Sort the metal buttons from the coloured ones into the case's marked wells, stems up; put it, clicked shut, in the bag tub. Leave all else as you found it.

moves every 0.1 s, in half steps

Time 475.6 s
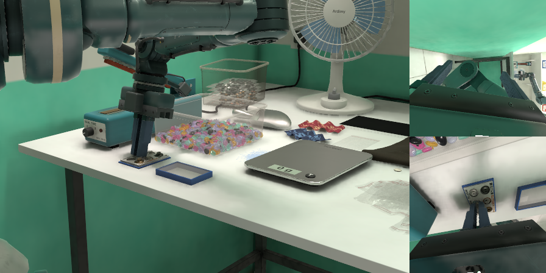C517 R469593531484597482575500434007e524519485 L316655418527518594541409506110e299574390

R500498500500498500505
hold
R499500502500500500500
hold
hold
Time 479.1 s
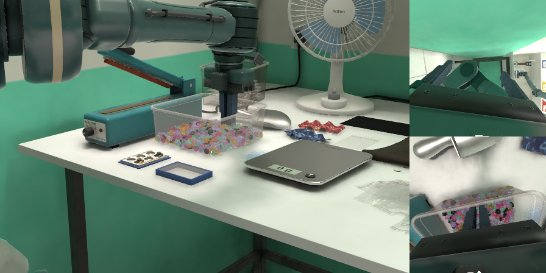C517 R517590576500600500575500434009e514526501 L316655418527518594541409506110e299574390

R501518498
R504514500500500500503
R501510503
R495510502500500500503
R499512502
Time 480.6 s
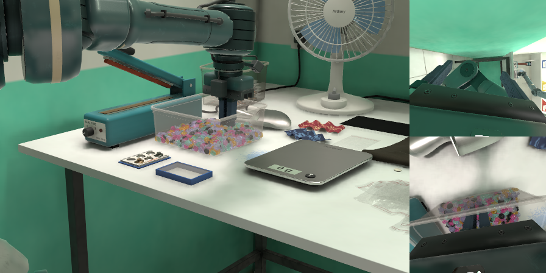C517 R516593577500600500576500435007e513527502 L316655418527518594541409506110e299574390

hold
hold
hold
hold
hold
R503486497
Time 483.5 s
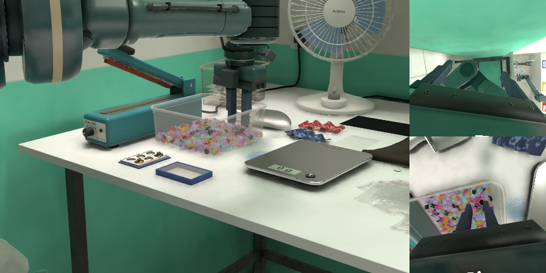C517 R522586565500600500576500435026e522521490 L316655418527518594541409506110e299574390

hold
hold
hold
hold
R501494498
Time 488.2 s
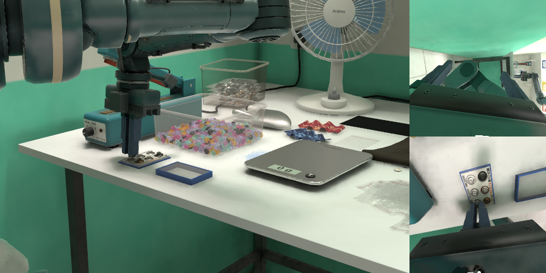C517 R466591527493599492575500434007e525518484 L316655418527518594541409506110e299574390

R497506497
R497508497
R497506497
R497504497498500504500
R496502498485500513500
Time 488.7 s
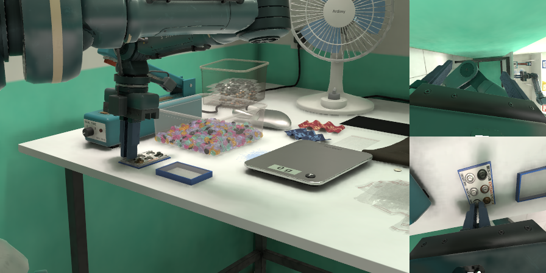C517 R465592526493599492575500434007e525518484 L316655418527518594541409506110e299574390

R500500500475500522500
R501502503478500521500
R501504503488500512500
R500502500
hold
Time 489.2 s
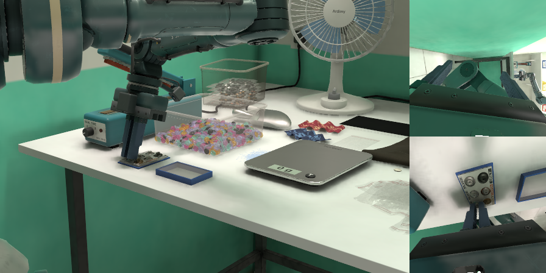C517 R465593526480595477575500434007e524519485 L316655418527518594541409506110e299574390

R500500500500500500500
hold
hold
R500500500500500500510
R500500500500500500505
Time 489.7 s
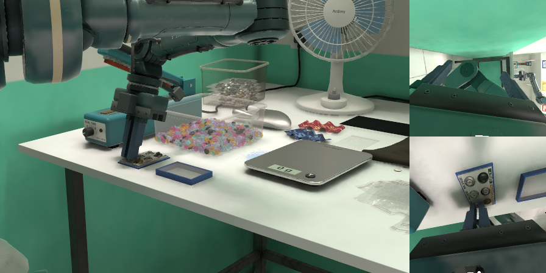C517 R465593526480595477575500434007e524519485 L316655418527518594541409506110e299574390

hold
hold
R506486496501500498540
R516460489503500497540
R534456478508500492540
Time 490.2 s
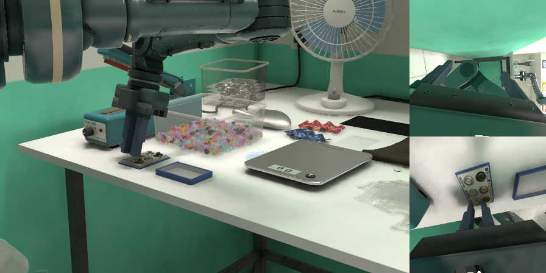C517 R467589525480596478575500434022e525517483 L316655418527518594541409506110e299574390

R558480462515500487540
R574500452518500484540
R579506445518498484540
R578506447518498484540e500440410
R580504448519500482540e493444407
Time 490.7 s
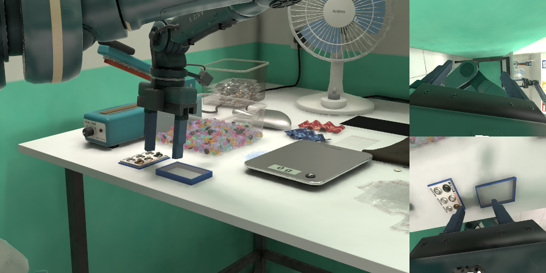C517 R485587513494600493576500434067e529502461 L316655418527518594541409506110e298574390

R562502459515500487538
R529500480
R506502496501500498500
hold
hold
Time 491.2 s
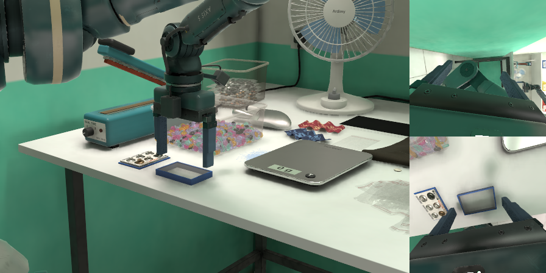C517 R493587508500600500576500434105e527496452 L316655418527518594541409506110e298574390

R500516500500500500495
R500532500
R500536500498500499500
R500528500
R500516500
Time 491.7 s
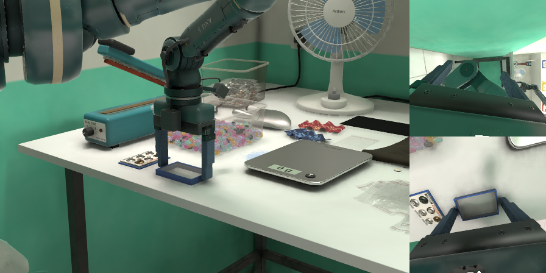C517 R493594508500600499576499435100e528498456 L316655418527518594541409506110e298574390

hold
R500500500
R500500500500500500460
R500500500500500500460
R500500500500500500460
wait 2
R500500500500500500460
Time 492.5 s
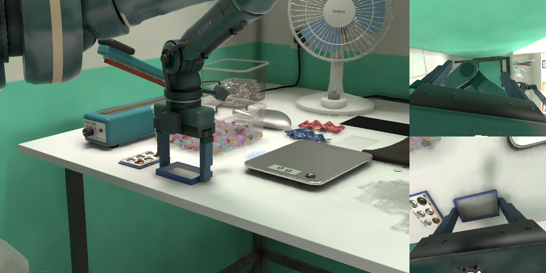C517 R493595508500600499576499435091e528498456 L316655418527518594541409506110e298574390

R500500500500500500490
R500500500500500500490
R500500500500500500490
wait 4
R497474503500492500500
R495454507500484500500
R488462512500474500500
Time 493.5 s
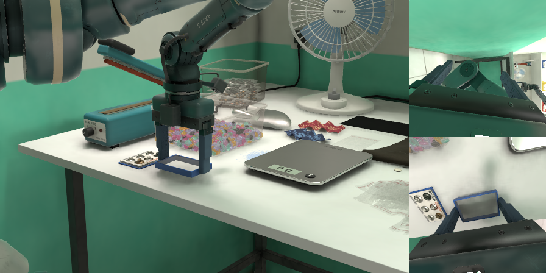C517 R493590509500600500579499439088e528497454 L316655418527518594541409506110e298574390

R483482519500466500500
R481496522500462500500
R482500521500462500500
R482500521500462500500
R483500519500462500500
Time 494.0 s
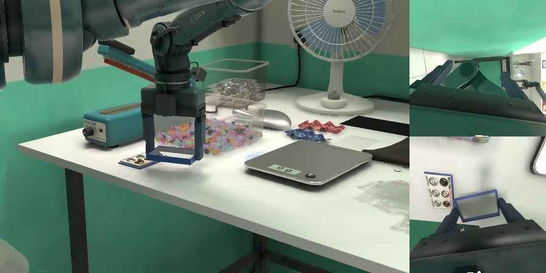C517 R488588514501600500595499469088e528500460 L316655418527518594541409506110e298574390

R483500519502462501500
R483500519502462501500
R482500521500462500500
R482500521500462500500
R482500521500462500500
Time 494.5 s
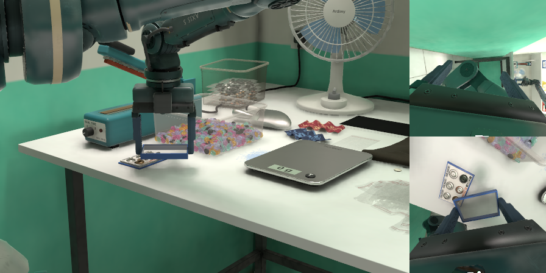C517 R484588519500600500600500501088e528504466 L316655418527518594541409506110e298574390

R483500519500462500500
R483500519500462500500
R482500521500460500500
R482500521500462500500
R483500519500462500500
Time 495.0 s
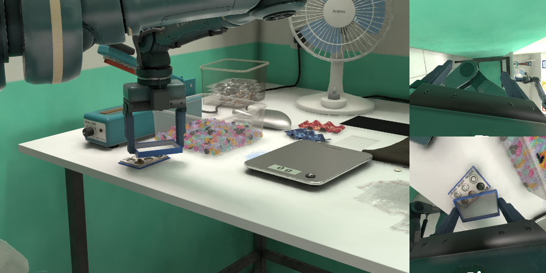C517 R478588524500600500592500540088e528509473 L316655418527518594541409506110e298574390

R483500519500462500500
R482500521500462500500
R482500521500462500500
R483502519500464500500
R487510514500472500500
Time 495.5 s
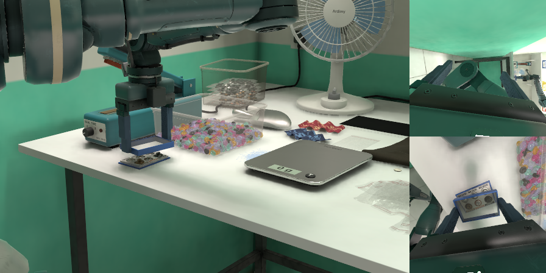C517 R474588529500600500572500569088e526514479 L316655418527518594541409506110e298574390

R492520509500482500500
R497516503502492501500
hold
R500500500500500500500
hold
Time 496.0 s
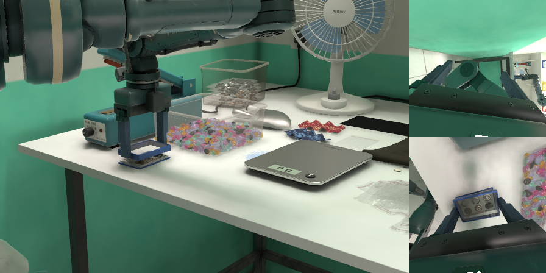C517 R473591531500600500566500575088e526516481 L316655418527518594541409506110e298574390

hold
R503502499502494510500
R503506497503490519500
R503508497501492513500
R500508500
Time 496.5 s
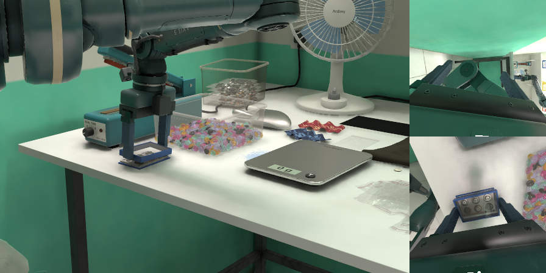C517 R473592530492600501562505578088e527513478 L316655418527518594541409506110e298574390

R497506501500500500500
R496502498
R495500498
R494500499
R497504501500500491500
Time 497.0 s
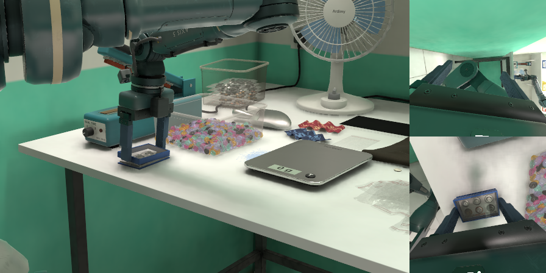C517 R472592530492600501562505578088e526514479 L316655418527518594541409506110e298574390

R499506502498500484500
R499508502498500486500
R500510500
R501510498
R501510498
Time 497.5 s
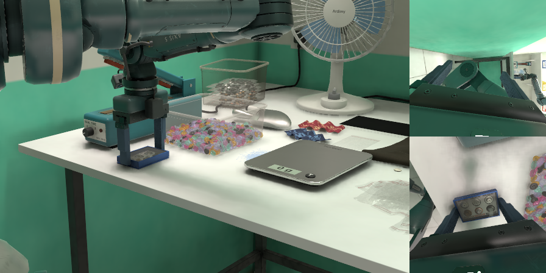C517 R472594530500600500562500578088e525517482 L316655418527518594541409506110e298574390

R501514498
R501516498
R501518498
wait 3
R501502498
R501484498
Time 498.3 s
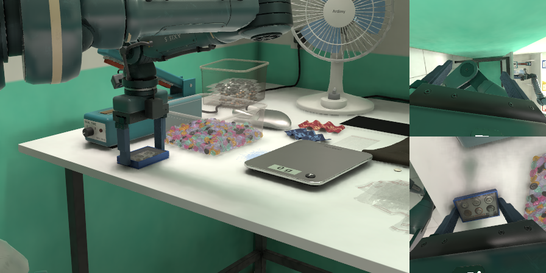C517 R472594530500600500562500578088e525517482 L316655418527518594541409506110e298574390

R501470498
R499464497
R500476500
hold
hold
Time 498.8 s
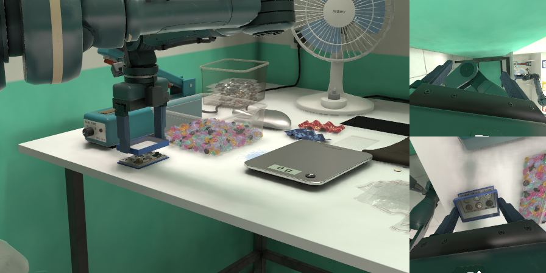C517 R472588530500600500562500578088e526516481 L316655418527518594541409506110e298574390

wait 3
R498500499
hold
hold
R500502500
hold
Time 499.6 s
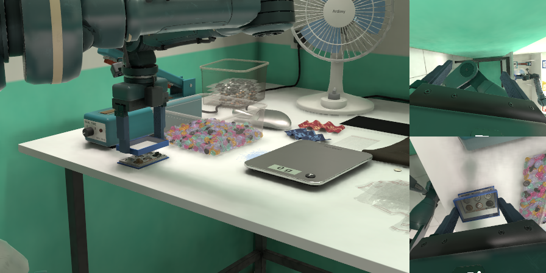C517 R472588530500600500562500578088e526516481 L316655418527518594541409506110e298574390

hold
R500512500
R500522500501500503500
R504520502502500510500
R505512502502500516500
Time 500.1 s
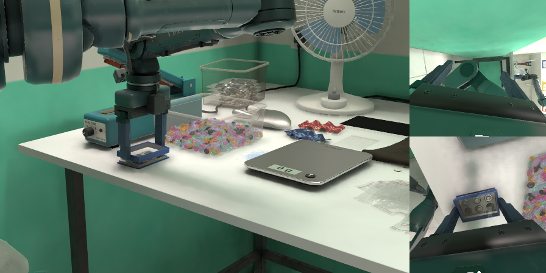C517 R472592530496600500562502578088e526515481 L316655418527518594541409506110e298574390

R505508502501502513500
R502508501
R498506499502500501500
R494502499
R494500499
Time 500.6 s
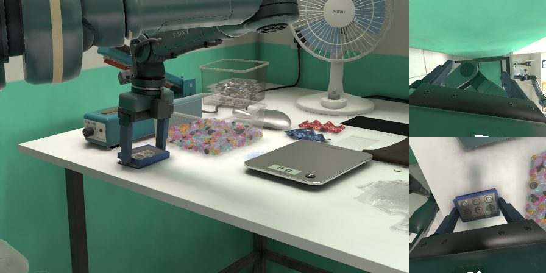C517 R472593530491600501562504578088e526514479 L316655418527518594541409506110e298574390

R494500499
R497504501498500490500
R499508502496500483500
R499510502498500486500
R500510500
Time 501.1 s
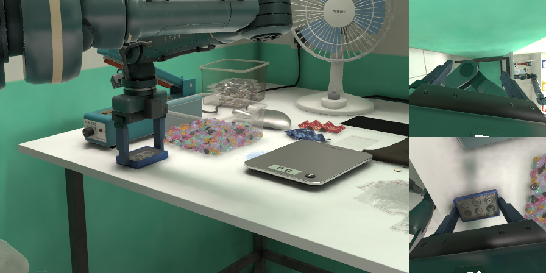C517 R471594531501600500563500578088e525517483 L316655418527518594541409506110e298574390

R500514500
R501516498
R501520498
R501524498
R501528498
R500530500
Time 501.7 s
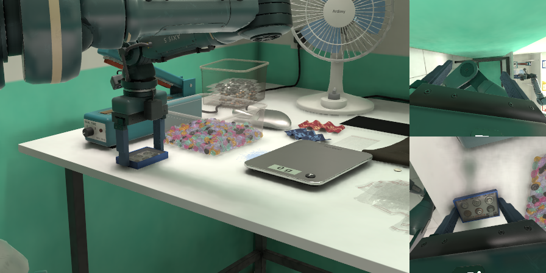C517 R471595530500600501563499578089e525518483 L316655418528518594541409505110e298574390

R500530500
hold
hold
R501514498
R501504498500500500510
R501504498500500500509
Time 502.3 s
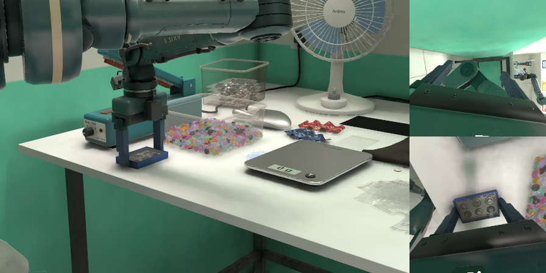C517 R471595531500600500563500578092e525518483 L316655418527518594541409506110e298574390

hold
hold
R500500500
R500482500
R502470501
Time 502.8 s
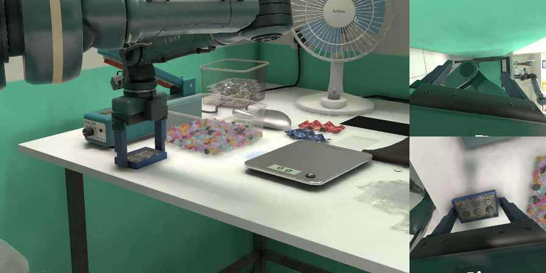C517 R471594530500600500563500578097e525517483 L316655418527518594541409506110e298574390

R502478501
hold
hold
R500500500500500500475
hold
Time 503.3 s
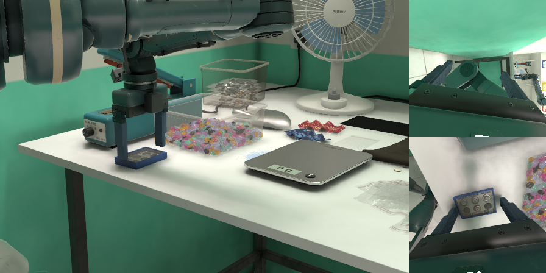C517 R471591530500600500563500578094e525516482 L316655418527518594541409506110e298574390

hold
hold
hold
hold
hold
R500506500
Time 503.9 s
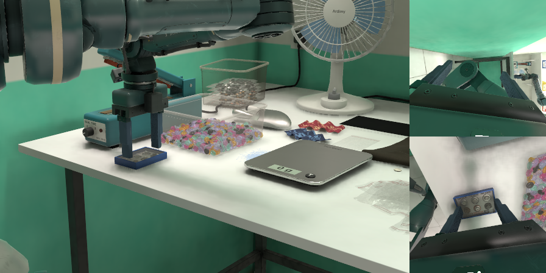C517 R471591530500600500563500578072e525516482 L316655418527518594541409506110e298574390

R500514500
R500518500
R500518500
R500526500
R500528500
